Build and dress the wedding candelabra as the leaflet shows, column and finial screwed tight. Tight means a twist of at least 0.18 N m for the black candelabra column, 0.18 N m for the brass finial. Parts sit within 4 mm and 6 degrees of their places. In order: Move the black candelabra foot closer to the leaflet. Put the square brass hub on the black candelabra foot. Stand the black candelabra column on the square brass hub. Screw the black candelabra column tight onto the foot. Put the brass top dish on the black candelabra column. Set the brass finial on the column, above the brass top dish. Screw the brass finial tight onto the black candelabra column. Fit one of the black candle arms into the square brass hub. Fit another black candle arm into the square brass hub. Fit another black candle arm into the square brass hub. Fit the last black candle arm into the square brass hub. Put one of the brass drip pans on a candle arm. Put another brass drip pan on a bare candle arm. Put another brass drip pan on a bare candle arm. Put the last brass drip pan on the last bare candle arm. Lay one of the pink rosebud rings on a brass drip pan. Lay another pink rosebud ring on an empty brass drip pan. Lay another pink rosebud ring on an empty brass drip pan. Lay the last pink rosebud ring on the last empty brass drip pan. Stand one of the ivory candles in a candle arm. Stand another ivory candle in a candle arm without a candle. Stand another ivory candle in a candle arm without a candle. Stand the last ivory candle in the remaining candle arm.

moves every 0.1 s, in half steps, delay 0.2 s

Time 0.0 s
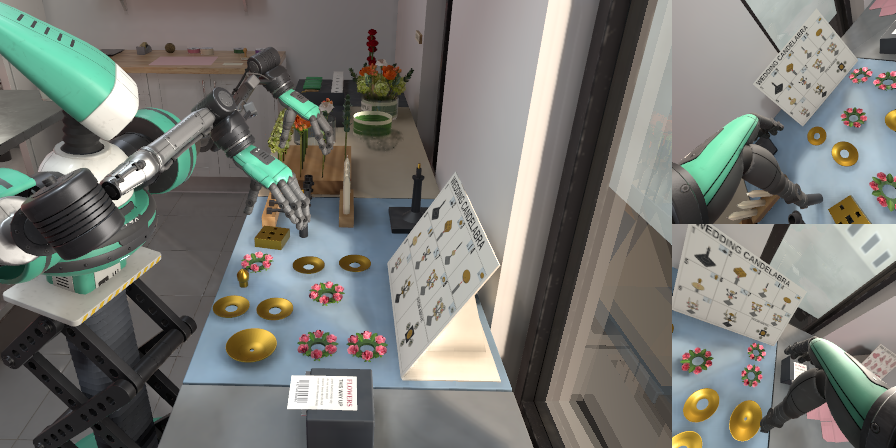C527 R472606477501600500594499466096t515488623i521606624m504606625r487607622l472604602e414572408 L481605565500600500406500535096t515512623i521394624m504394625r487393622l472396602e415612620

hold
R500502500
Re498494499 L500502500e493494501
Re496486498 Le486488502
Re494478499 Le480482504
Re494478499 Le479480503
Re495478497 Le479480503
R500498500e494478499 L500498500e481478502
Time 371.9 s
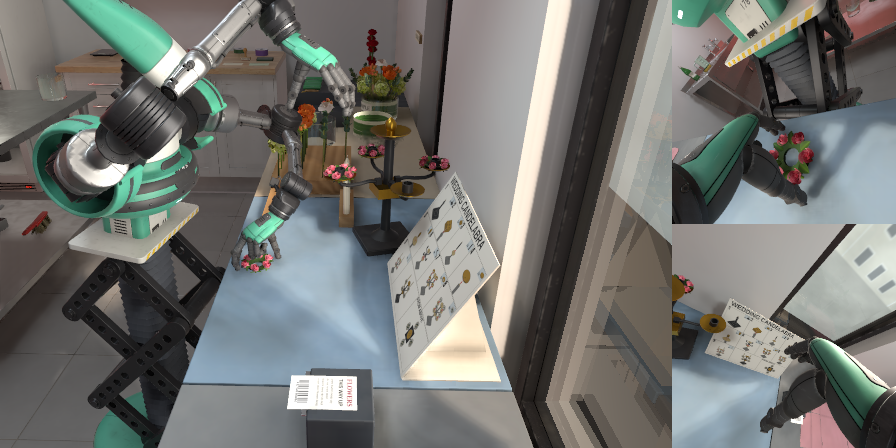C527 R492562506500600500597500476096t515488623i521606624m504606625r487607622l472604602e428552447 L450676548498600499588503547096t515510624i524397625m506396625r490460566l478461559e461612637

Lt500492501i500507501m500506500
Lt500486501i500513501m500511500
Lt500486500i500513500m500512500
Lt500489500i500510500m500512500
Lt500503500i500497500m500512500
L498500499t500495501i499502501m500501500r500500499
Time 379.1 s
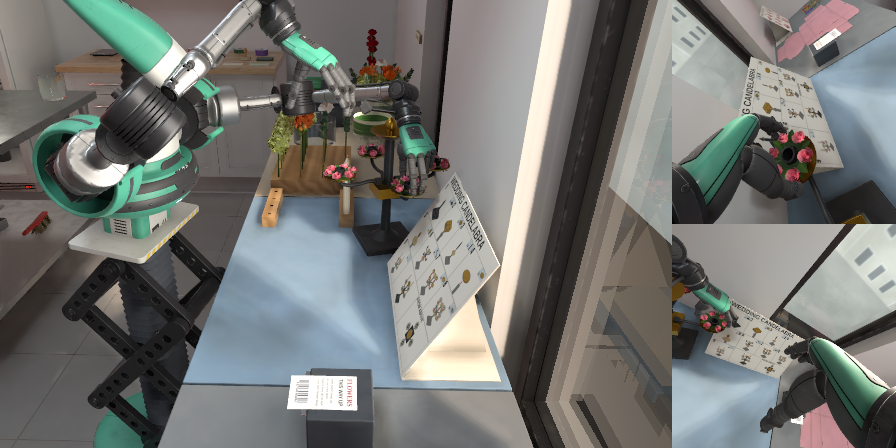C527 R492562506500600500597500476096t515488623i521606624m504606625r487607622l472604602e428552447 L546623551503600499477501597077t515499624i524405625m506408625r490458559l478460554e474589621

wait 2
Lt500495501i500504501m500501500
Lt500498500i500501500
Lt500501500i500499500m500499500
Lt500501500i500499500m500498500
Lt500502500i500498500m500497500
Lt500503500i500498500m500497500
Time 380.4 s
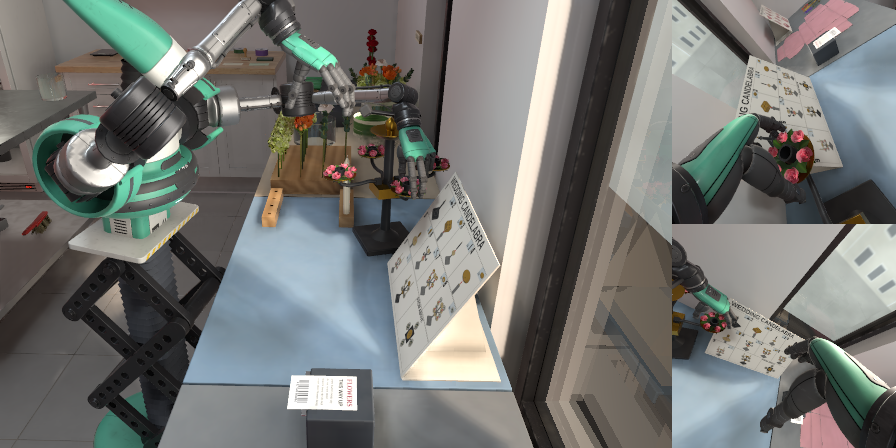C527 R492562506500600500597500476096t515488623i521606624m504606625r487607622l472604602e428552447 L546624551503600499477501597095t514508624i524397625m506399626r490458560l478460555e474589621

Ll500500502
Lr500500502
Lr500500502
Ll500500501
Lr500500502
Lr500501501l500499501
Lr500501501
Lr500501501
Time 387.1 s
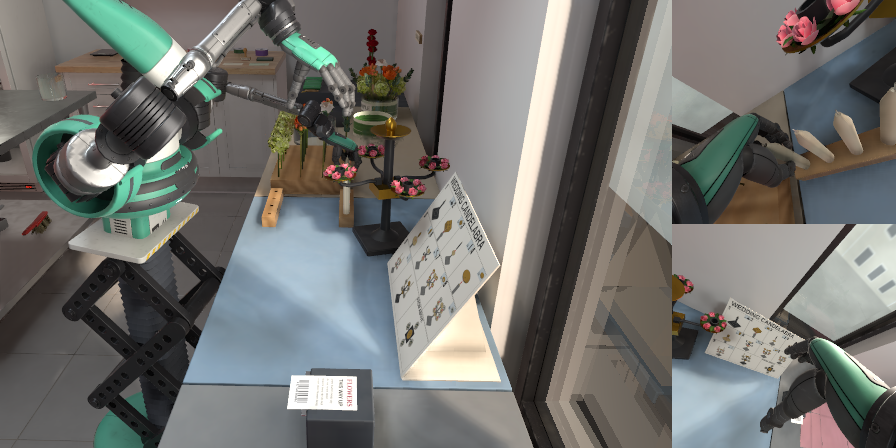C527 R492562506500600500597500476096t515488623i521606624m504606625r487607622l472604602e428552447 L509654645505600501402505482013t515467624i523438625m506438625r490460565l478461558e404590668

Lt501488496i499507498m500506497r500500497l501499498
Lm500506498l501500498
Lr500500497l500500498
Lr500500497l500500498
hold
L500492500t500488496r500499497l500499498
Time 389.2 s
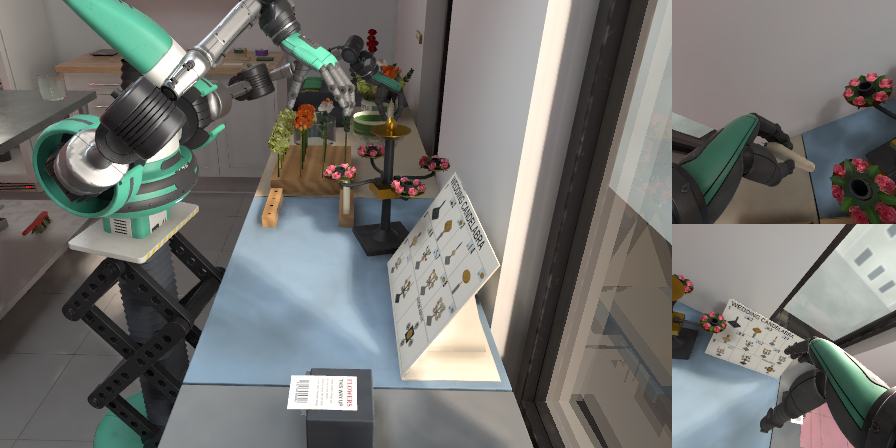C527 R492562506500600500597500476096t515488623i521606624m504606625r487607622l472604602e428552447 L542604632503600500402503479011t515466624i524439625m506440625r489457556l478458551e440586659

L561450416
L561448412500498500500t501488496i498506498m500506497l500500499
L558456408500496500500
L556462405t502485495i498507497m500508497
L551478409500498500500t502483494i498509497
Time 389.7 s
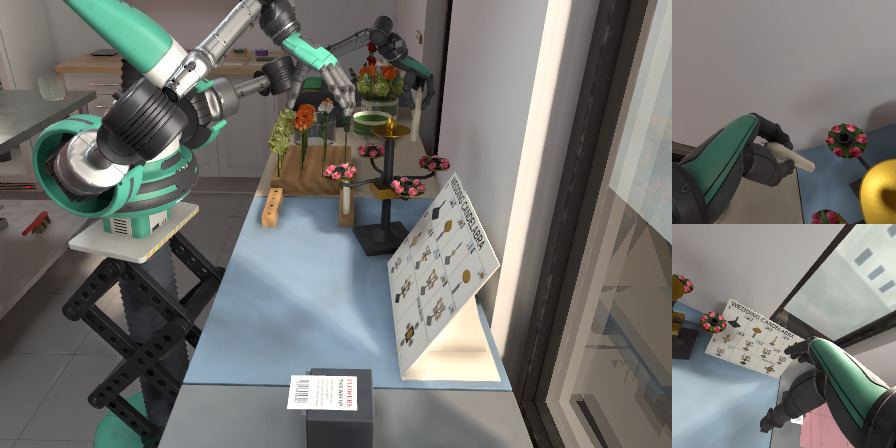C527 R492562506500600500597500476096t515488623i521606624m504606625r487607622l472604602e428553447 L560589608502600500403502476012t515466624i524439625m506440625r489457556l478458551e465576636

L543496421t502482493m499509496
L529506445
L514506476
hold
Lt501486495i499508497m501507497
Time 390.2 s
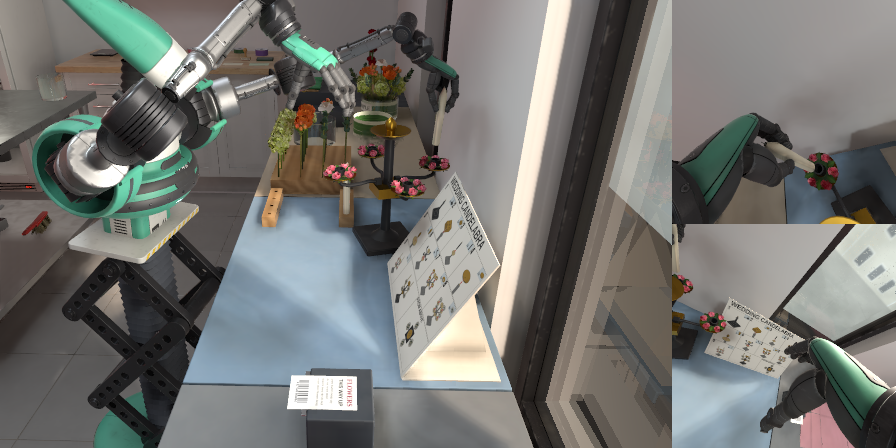C527 R492562506500600500597500476096t515488623i521606624m504606625r487607622l472604602e428553447 L569587591501600500403501475011t515466623i523439625m505440625r489457556l478458550e472572618

Lt501489497i499507498m501506498
hold
hold
L497516501500500496500t501487496e493506523
L494532504499498493500
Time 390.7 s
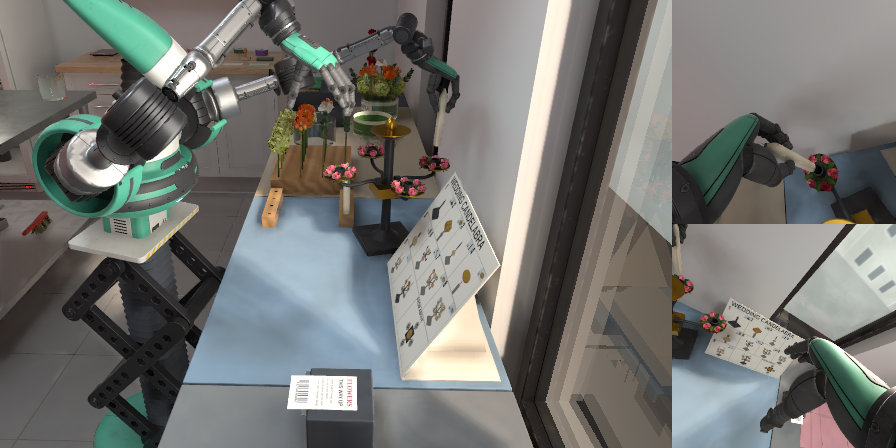C527 R492562506500600500597500476096t515488623i521606624m504606625r487607622l472604602e428553447 L569587592502600500403502475012t515467624i523439625m507440625r489457556l478458550e473572618

L494540504498500495500
L496536503499500497500t502486496m499507497
L500520500t502485495i499507497
hold
L499500497i499508497
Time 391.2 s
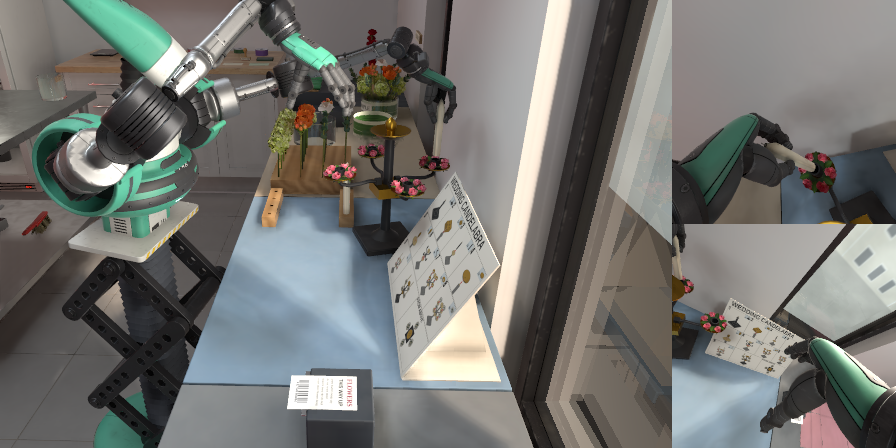C527 R492562507500600500597500476096t515488623i521606624m504606625r487607622l472604602e428553447 L568595592506600500403505475012t515467624i523439625m506440625r489457556l478458550e471576624

hold
Lt501488496i499506498m500506497
hold
hold
hold
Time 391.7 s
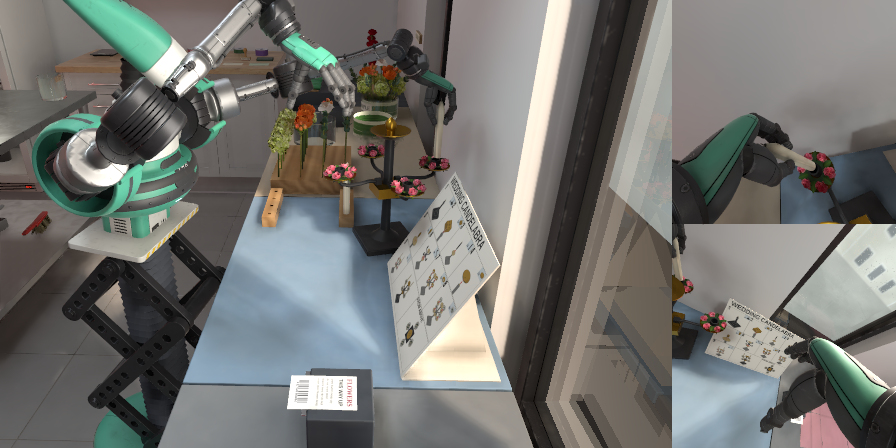C527 R492562506500600500597500476096t515488623i521606624m504606625r487607622l472604602e428552447 L568595592506600500403505475012t515466624i524439625m506440625r489457556l478458550e471576625

L496500500
L492502498
L494504499
L497504501
hold
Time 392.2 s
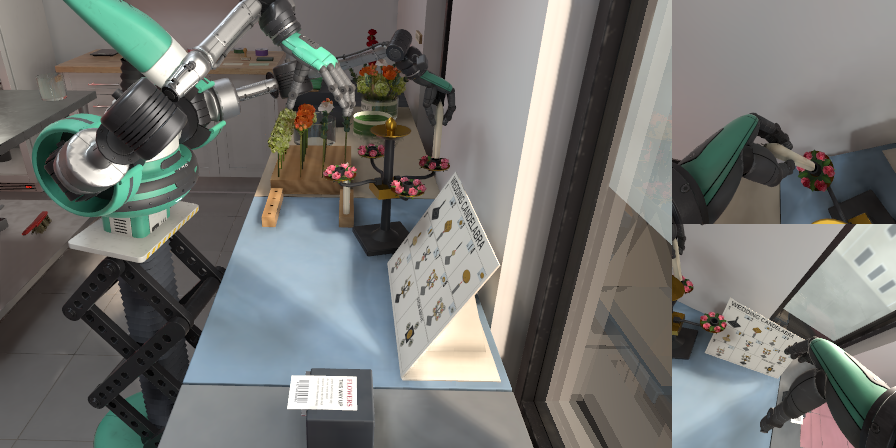C527 R492562506500600500597500476096t515488623i521606624m504606625r487607622l472604602e428552447 L568596592506600500403505475012t515466624i524439625m506440625r489457556l478458550e471577626

L501502503
L501504503
L501504503
L502504501
L500504500
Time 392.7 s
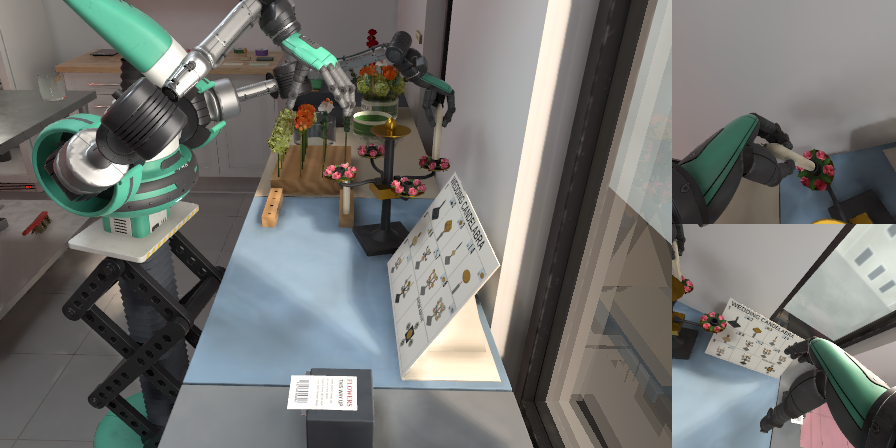C527 R492562506500600500597500476096t515488623i521606624m504606625r487607622l472604602e428552447 L568597592506600500403505475012t515466624i524439625m506440625r489457556l478458550e471577626

L500506500
L499508502t501486496i498507498m500507497
Lt502484495i498508498m500508497
L500510500t502482494i498510497m500509496
hold
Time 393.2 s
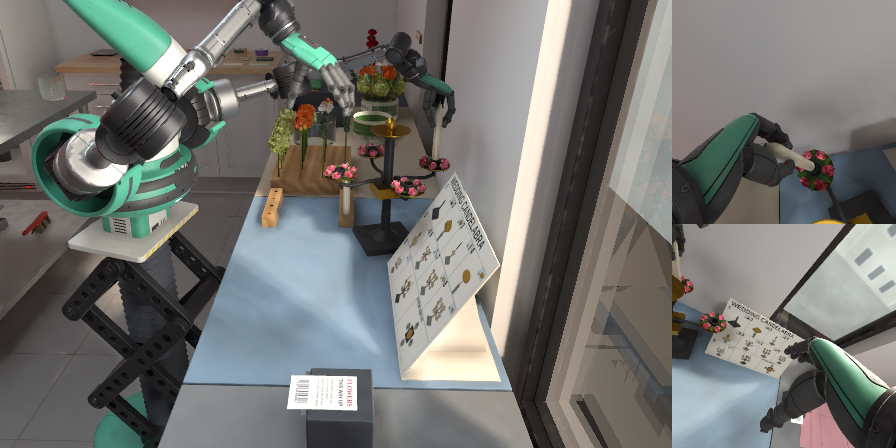C527 R492562506500600500597500476096t515488623i521606624m504606625r487607622l472604602e428552447 L568597592506600499403506475012t515466624i523439625m506440624r489457556l478458550e470577626

hold
hold
L501502503
L501496503
L502490501
L500484500
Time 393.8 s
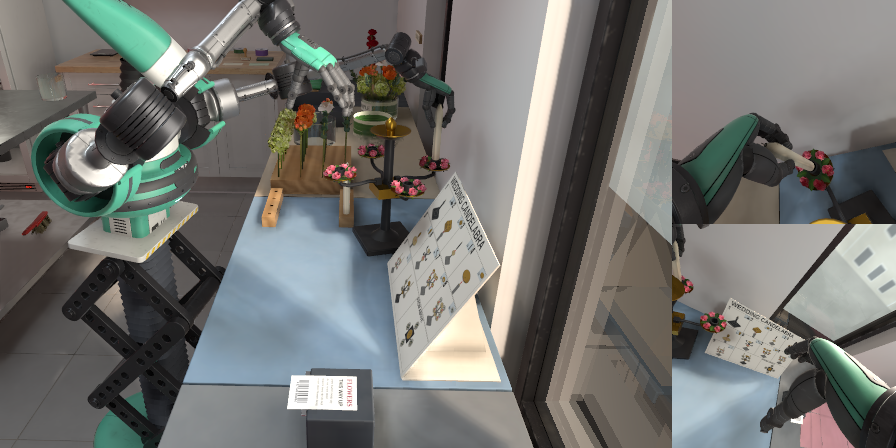C527 R492562506500600500597500476096t515488623i521606624m504606625r487607622l472604602e428553447 L568597592506600499403506475012t515466624i523439625m506440624r489457556l478458550e470577626

L498486499
hold
hold
hold
hold
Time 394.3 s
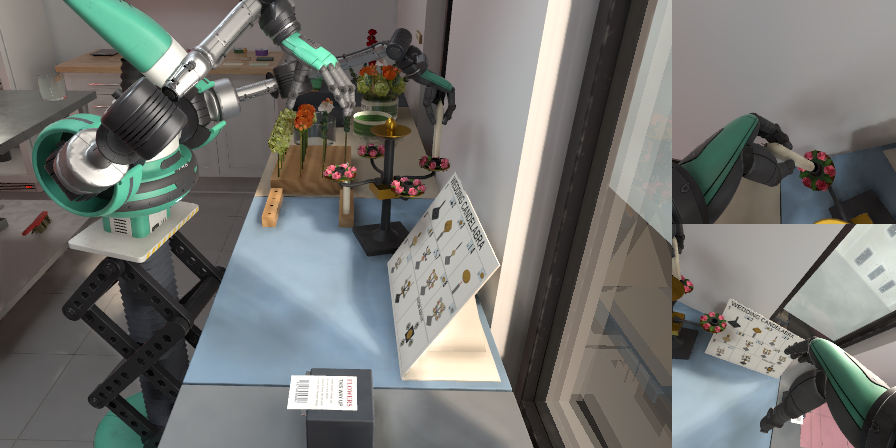C527 R492562506500600500597500476096t515488623i521606624m504606625r487607622l472604602e428552447 L568595592506600500403505475012t515466624i523439625m506440624r489457556l478458550e471576625

L498502495
L495504491
L496506494
hold
L502504501
L501504503
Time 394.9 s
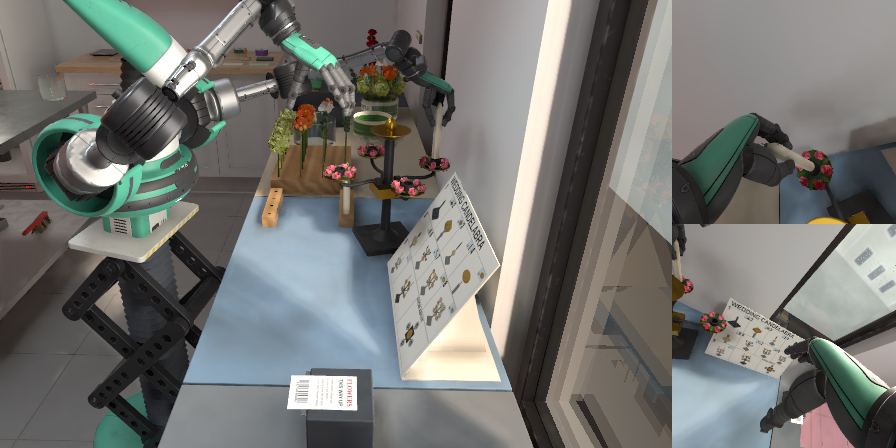C527 R492562506500600500597500476096t515488623i521606624m504606625r487607622l472604602e428552447 L567596591506600500403505475012t515466624i523439625m506440624r489457556l478458550e471577626

L501504503
L499504502
L500504500
L502504501
L501504503
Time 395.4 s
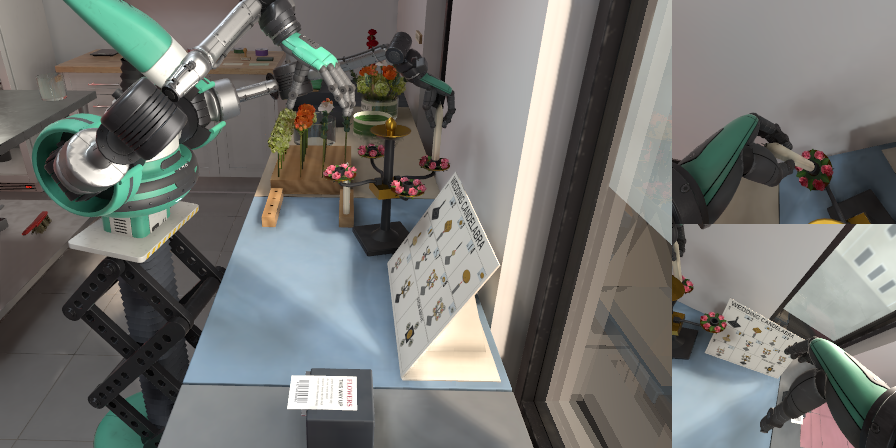C527 R492562506500600500597500476096t515488623i521606624m504606625r487607622l472604602e428552447 L568598592506600500403505475012t515466624i523439625m506440624r489457556l478458550e471578626

L499504502
L498506499
hold
hold
hold
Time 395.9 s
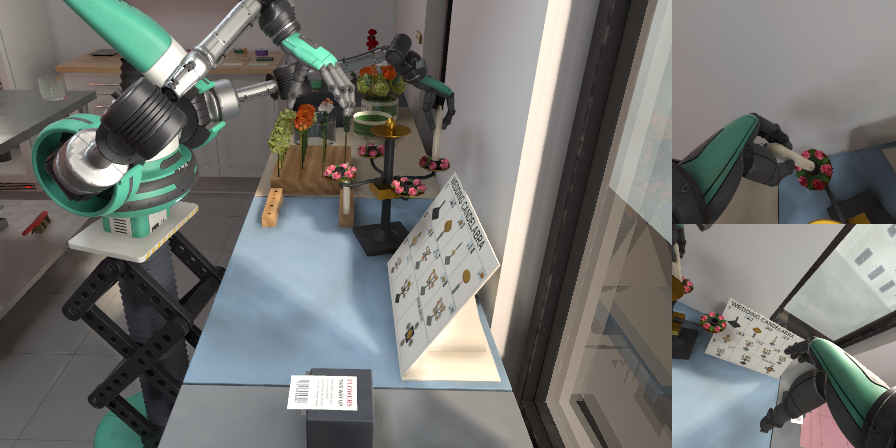C527 R492562506500600500597500476096t515488623i521606624m504606625r487607622l472604602e428552447 L568598592506600499403505475012t515466624i523439625m506440624r489457556l478458550e471578626

hold
L500508500
L500516500
L500524500
L500526500
L500526500
L500522500
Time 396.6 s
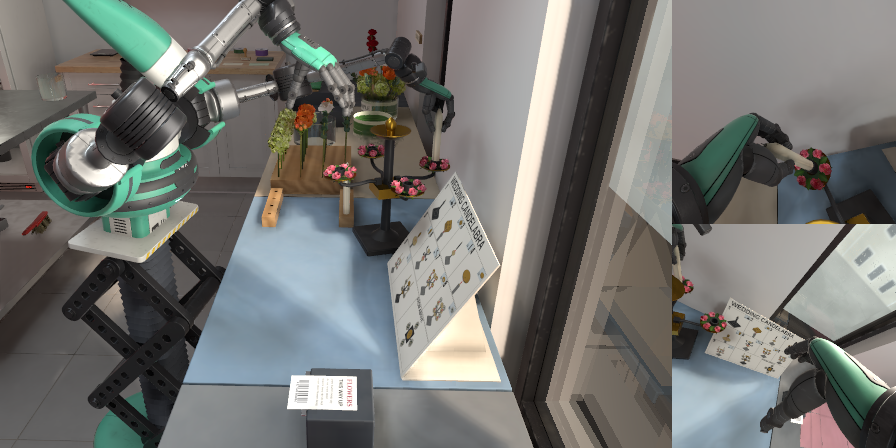C527 R492562506500600500597500476096t515488623i521606624m504606625r487607622l472604602e428552447 L568601592506600499403506475012t515466624i523439625m506440624r489457556l478458550e470579627

L500514500
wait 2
L500510500t500487496i499507498m500506498
Lt500495498i500502499m500502499
Lt500501500i500499500m500499500
Li500499500m500499500
Lt500502500i500498500m500498500
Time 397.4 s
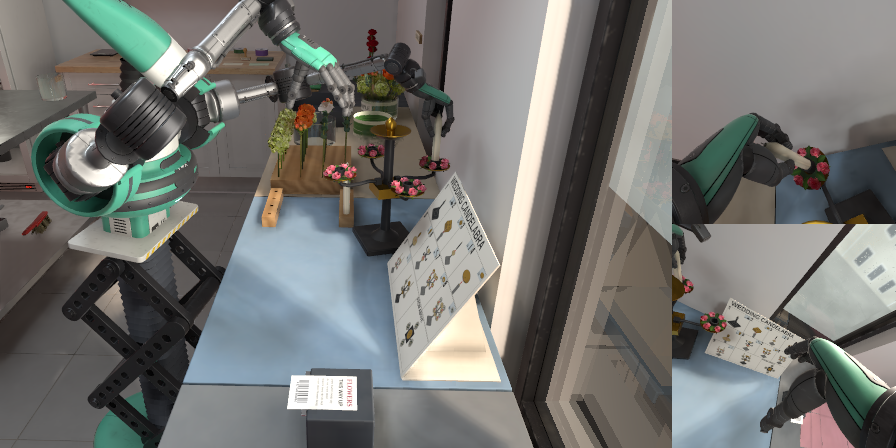C527 R492562506500600500597500476096t515488623i521606624m504606625r487607622l472604602e428552447 L567603592506600499403506475012t515466624i523439625m506440624r489457556l478458550e470580628

Lt500502500i500498500m500498500
Lt500506500i500494500m500494500r500501501l500501501
Lt500509500i500493500m500492500r500501502l501503503
Lt500507500m500493500r500501505l500501504
Lm500496501r501503505l501501503
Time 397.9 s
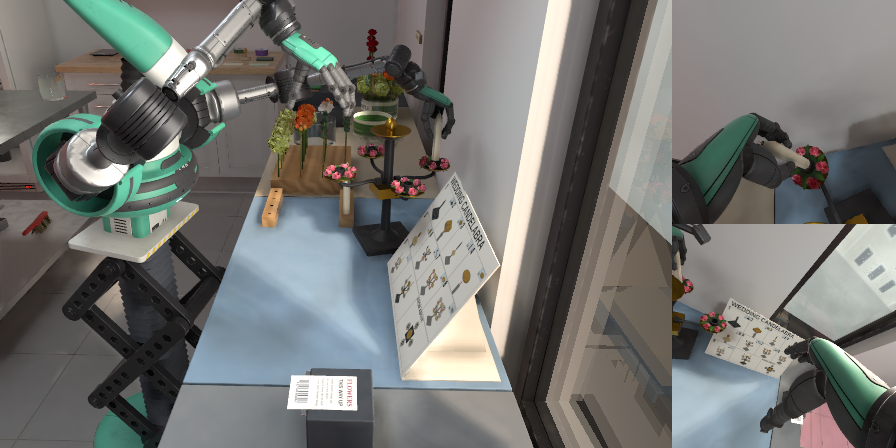C527 R492562506500600500597500476096t515488623i521606624m504606625r487607622l472604602e428552447 L568605592506600500403505475022t515471624i524433625m506435624r489457556l478459551e470581628

Lr500502506l501500506
hold
Lr500500504
hold
Lr500500502l500500501
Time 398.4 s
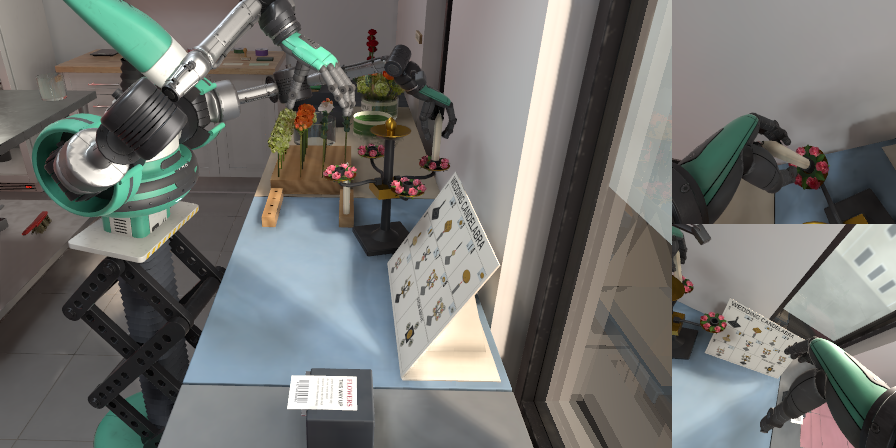C527 R492562506500600500597500476096t515488623i521606624m504606625r487607622l472604602e428552447 L568605592506600500403505475033t515477624i524429625m506429625r490460563l479461558e470581628

L500496500
L500482500
L498462499e502480492
L498432499e500468487
L496410503e503456475
L487402514
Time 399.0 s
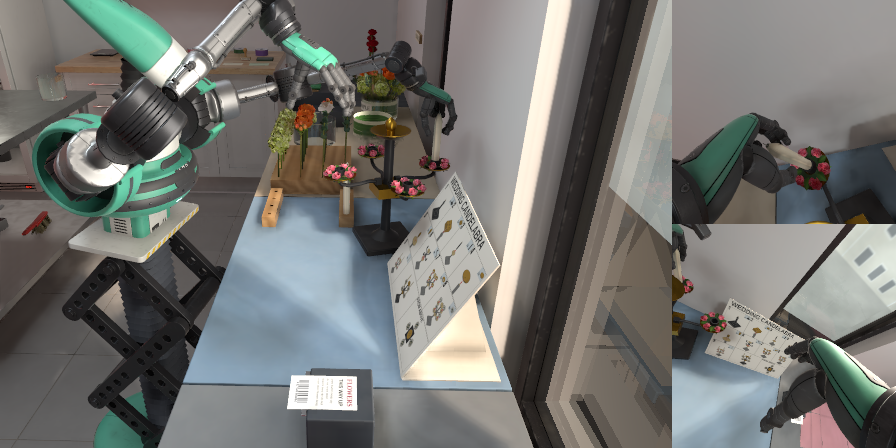C527 R492562506500600500597500476096t515488623i521606624m504606625r487607622l472604602e428553447 L568601592506600499403505475033t515477624i524429625m506429625r490460566l478461560e470579627

L473414532500502500500
L453456559
L437500578500502500500
L429536586502502501500
L428550583
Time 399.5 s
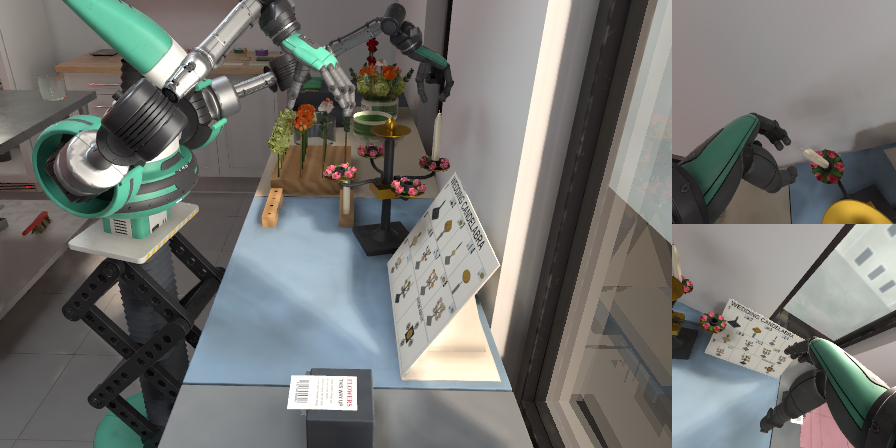C527 R492562506500600500597500476096t515488623i521606624m504606625r487607622l472604602e428553447 L562581598506600499403506476033t515477624i524429625m506429625r490460566l478461560e468571628

L429558577500502500500
L430562570500504500500
L430568566
L431570564501502503500
L431574560501502503500
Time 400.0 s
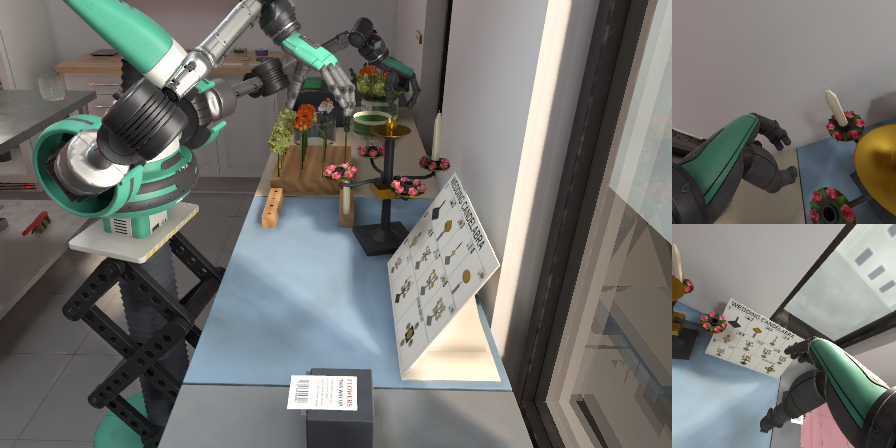C527 R492562506500600500597500476096t515488623i521606624m504606625r487607622l472604602e428553447 L544593618506600500403506478033t515477624i524429625m506429625r490460566l478461560e450582652

L431576555
L431580546501502503500
L431584537501504503500
L430586524e410514520
L430586510500502500500e415516514
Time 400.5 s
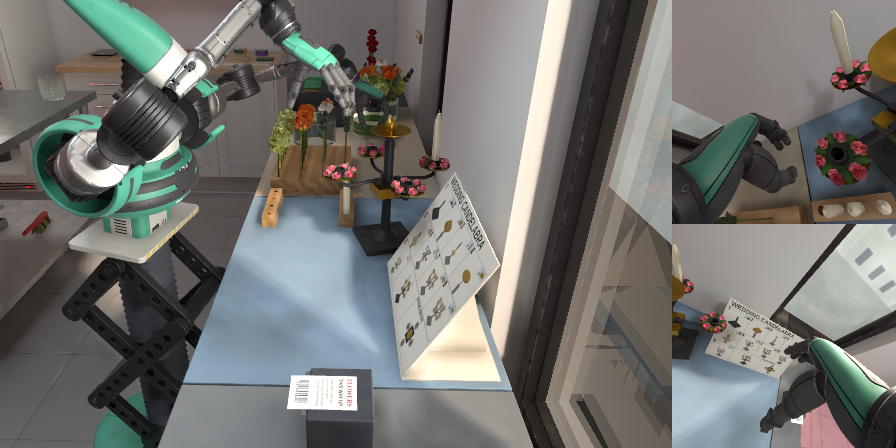C527 R492562506500600500597500476096t515488623i521606624m504606625r487607622l472604602e428553447 L526613633506600501402506480033t515477624i524429625m506429625r490460566l478461560e426588665

L442578492500502500500
L454562480
L473540482
hold
L501500498
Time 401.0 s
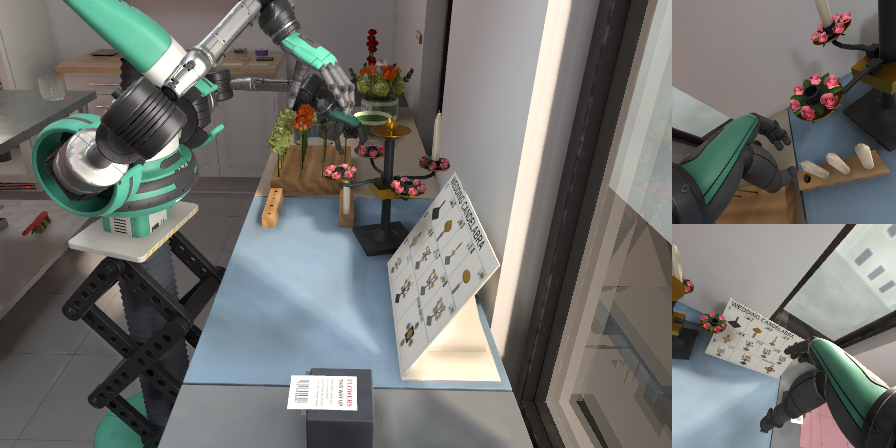C527 R492562506500600500597500476096t515488623i521606624m504606625r487607622l472604602e428552447 L510633634505600501402505482033t515477624i524429625m506429625r490460566l478461560e407590668

hold
hold
L501522498
L501546498
L501568498
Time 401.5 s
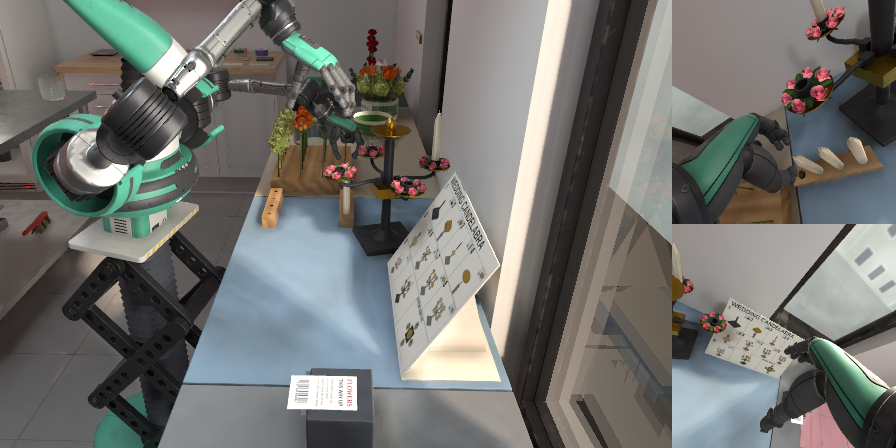C527 R492562506500600500597500476096t515488623i521606624m504606625r487607622l472604602e428553447 L509635633505600501402505482033t515477624i524429625m506429625r490460566l478461560e407590668

L501574498
L500564500
L500546500
L500524500
hold
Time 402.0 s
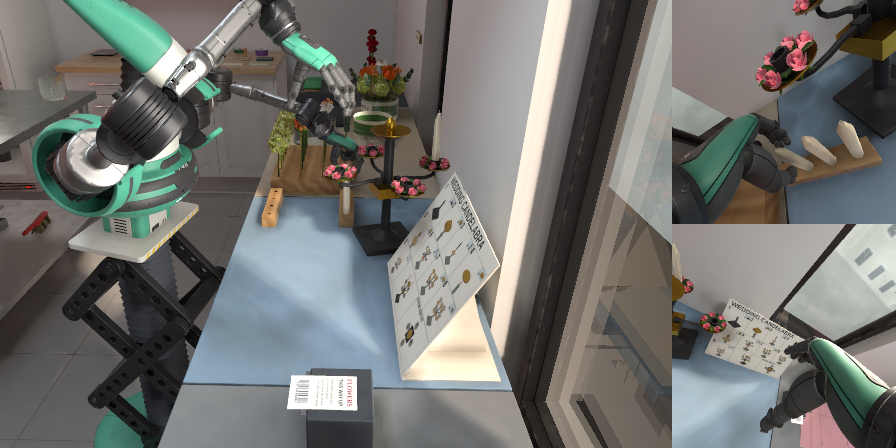C527 R492562506500600500597500476096t515488623i521606624m504606625r487607622l472604602e428553447 L509652633505600501402505482033t515477624i524429625m506429625r490460566l478461560e409590668

L500500500
hold
Lt500499500i500502500m500503500
Lt500493500i500507500m500508500
Lt500489501i500511501m500512500
Lt500490501i500511501m500511500
Li500505500m500505500
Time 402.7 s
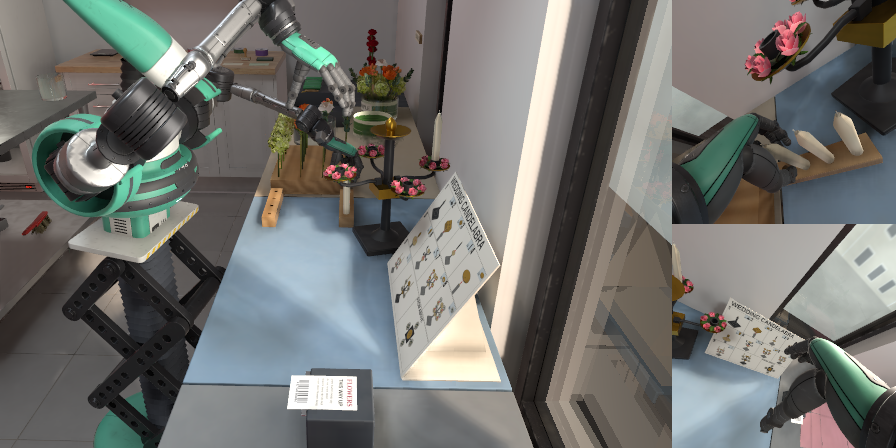C527 R492562506500600500597500476096t515488623i521606624m504606625r487607622l472604602e428553447 L509654633505600501402505482029t515476624i524431625m506432625r490460566l478461560e409590668

Lt501498499i500503499m500502499
Lt501490496i499504498m500504497r500500498l501500499
Lt502484494i499507497m500508496r500500497l501500497
Lt501485495m500507497
Li499507498m500508497r500500497
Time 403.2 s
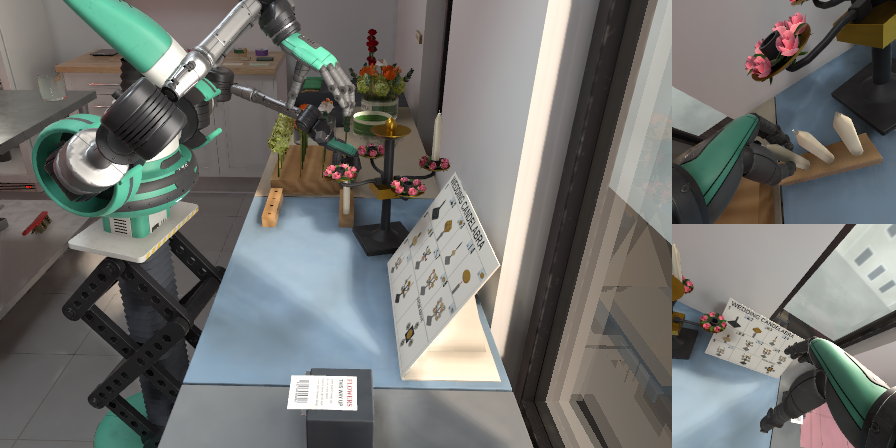C527 R492562506500600500597500476096t515488623i521606624m504606625r487607622l472604602e428553447 L509654632505600501402505482014t515469625i524440626m506440625r490460566l478461559e409590668

Lr500500497l501500498
Ll501499498
Lm499508497r500500497l500500498
L500496500l500500498
L500486500r500499497l500500498
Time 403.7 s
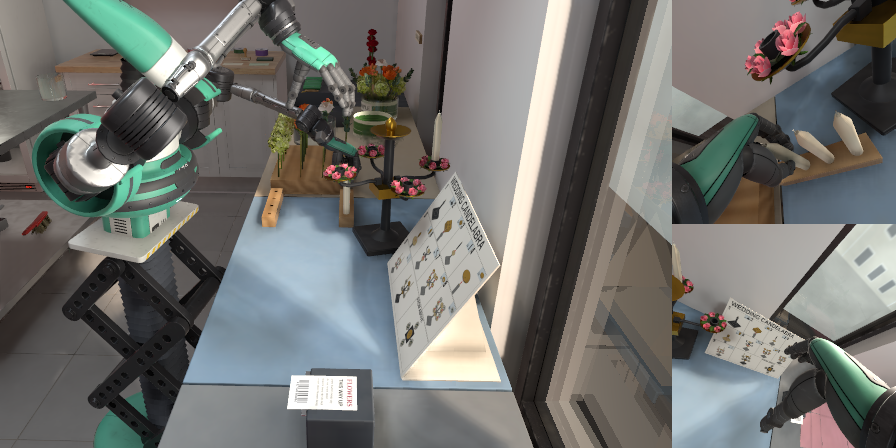C527 R492562506500600500597500476096t515488623i521606624m504606625r487607622l472604602e428553447 L509654632505600501402505482012t515467624i524441625m507440625r490460561l479460555e409590668

L500470500
L499446502r500499498l500499498
L502424505e491506500
L510406512500502500500
L518396518t501485495i498507497r500499499l500499499
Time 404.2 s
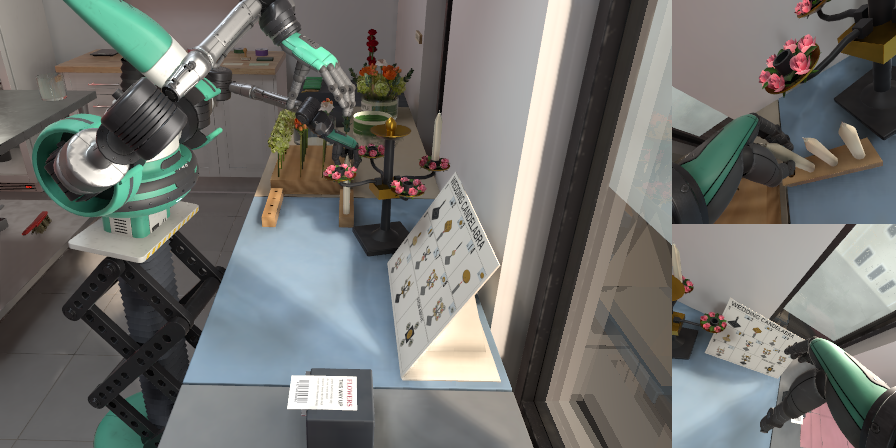C527 R492562506500600500597500476096t515488623i521606624m504606625r487607622l472604602e428553447 L509646633505600501402505482012t515468624i524441625m506440625r490459558l478460552e408589668

L526392519502502501500t501482494i498508497m500509496
L532394516502504501500t501480493i498509497m500510495
L542396510i498510497r499499499
L549398504500502500500
L559404493500502500500r500499499
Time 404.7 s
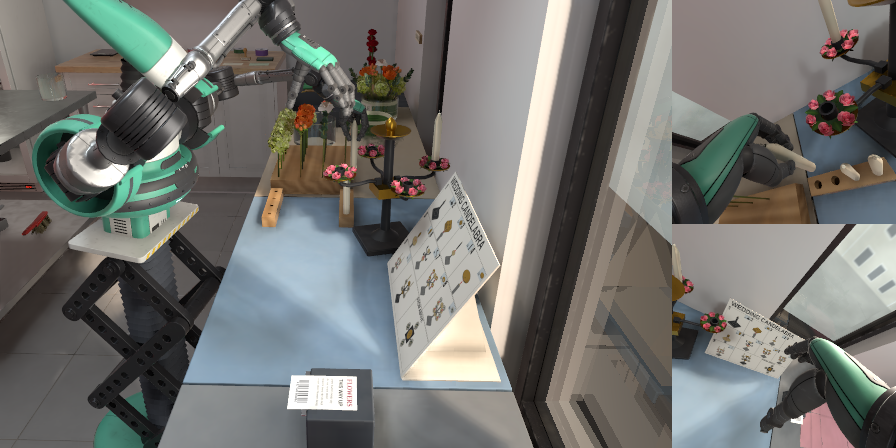C527 R492562506500600500597500476096t515488623i521606624m504606625r487607622l472604602e428553447 L517617637505600501401505485012t515467624i524441625m507441625r490458556l478458551e415589668

L567414482500504500500
L574424467
L578434454501504498500
Re500500500 L577448438503504499500e594472450
L574458427
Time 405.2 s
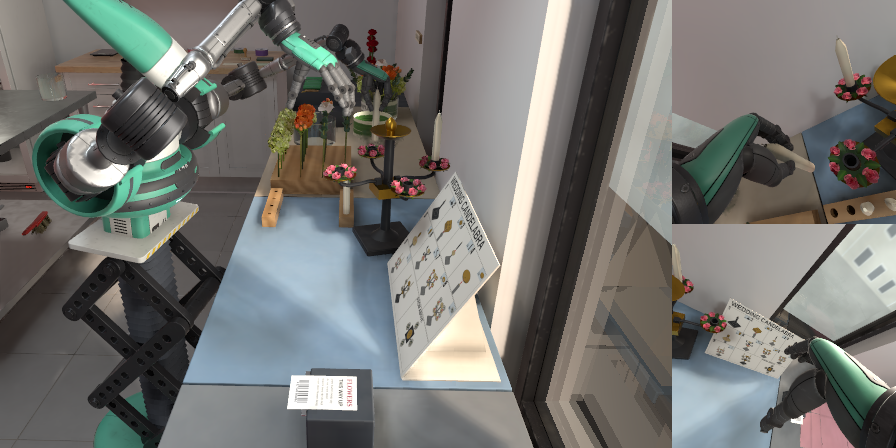C527 R492562506500600500597500476096t515488623i521606624m504606625r487607622l472604602e428553447 L535595632505600501401505487011t515467624i524441625m507441625r490457556l478458551e439585660

L567464417501502498500
L558474408500504500500
L548478401501504498500
L539480397501504498500
L528482393501504498500t501485495i499506498m499507497e544478437
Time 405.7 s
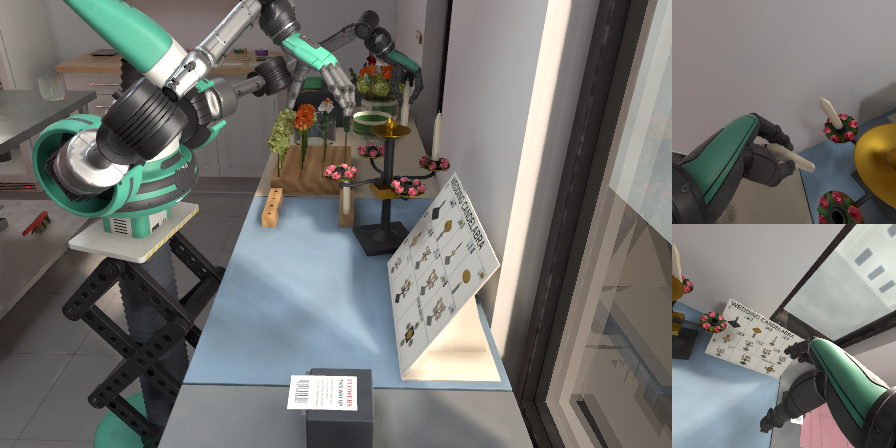C527 R492562506500600500597500476096t515488623i521606624m504606625r487607622l472604602e428553447 L551587610504600502401504491011t515467624i524441625m507441625r490457556l478458551e459578644

L518484391501504498500e540478437
L505486389501504498500e531476442
L495488388500506500500
L483492389500506500500
L476494390
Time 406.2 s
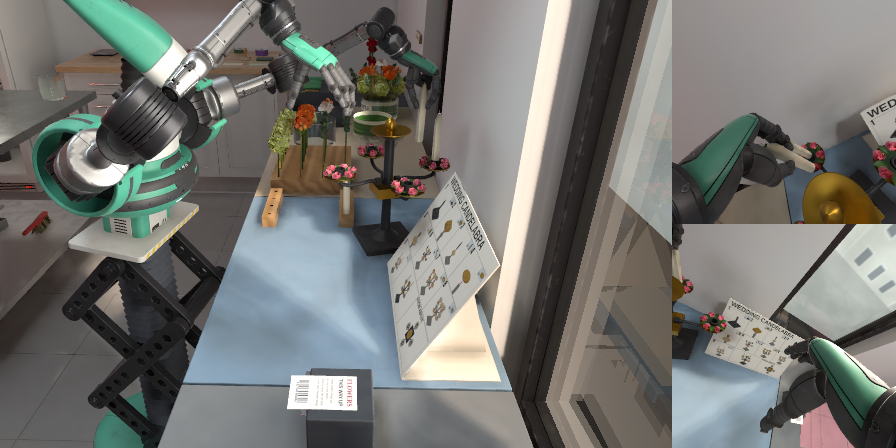C527 R492562506500600500597500476096t515488623i521606624m504606625r487607622l472604602e428552447 L556583584505600502400505494012t515467624i524441626m506441625r490457556l478458551e467573630

L465504394501504498500
L458512399500506500500
L459520415500506500500
L465526434500504500500t501483494i498507497m500509496e508502479
L480520463t501485495m500508497e502498492
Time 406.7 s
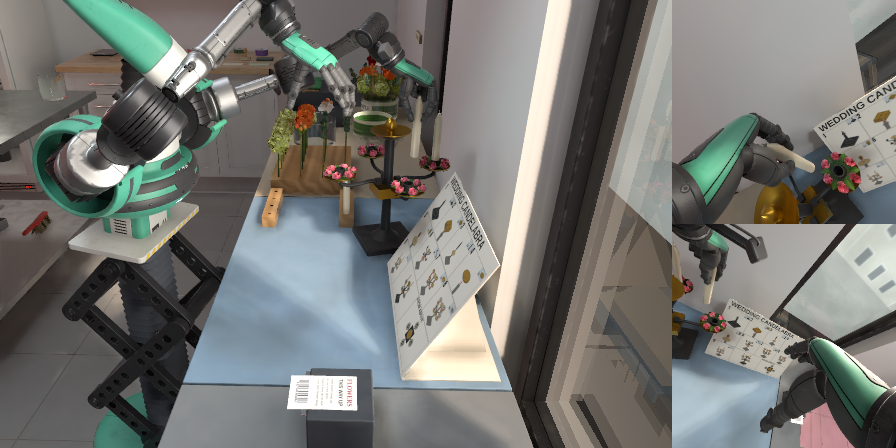C527 R492562506500600500597500476096t515488623i521606624m504606625r487607622l472604602e428553447 L548584557505600502400505499012t515467624i524441626m506441625r490457556l478458551e473571618

Li499506498e501500498
Li499507498
Lt500486495i499506498
hold
hold
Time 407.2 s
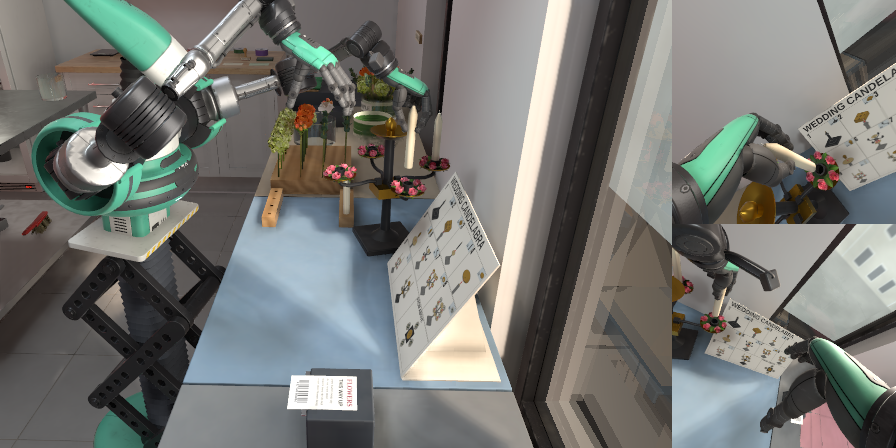C527 R492562506500600500597500476096t515488623i521606624m504606625r487607622l472604602e428552447 L544587550505600502400505500012t515467624i524441625m506440626r490457556l478458551e474572615

hold
hold
L501516498
L504532497502500501500
L504540497
L504534497
